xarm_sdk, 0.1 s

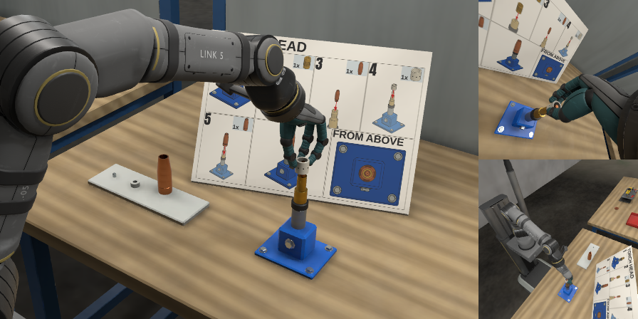R 558 -119 182, 0 0 -100, 94 -34 0, 11, tips 13 26 104, 20 46 106, 5 53 105. Base. Camera -166 -500 660, 71 49 -51, 57 -82 2
arm.set_servo_cartesian([558.3, -118.9, 181.9, 179.8, 0.1, 70.3])
arm.set_gripper_position(119)
arm.move_thumb(12.7, 25.7, 104.3)
arm.move_index(20.1, 46.3, 105.5)
arm.move_middle(5.4, 53.0, 105.2)
base.move(0.0, 0.0, 0.0)

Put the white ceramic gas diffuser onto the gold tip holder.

arm.set_servo_cartesian([559.3, -119.1, 177.3, 179.8, 0.1, 70.3])
arm.set_gripper_position(4)
arm.move_thumb(13.7, 34.7, 101.3)
arm.move_index(19.8, 45.0, 105.1)
arm.move_middle(4.4, 45.0, 101.2)
base.move(0.1, -0.1, 0.0)
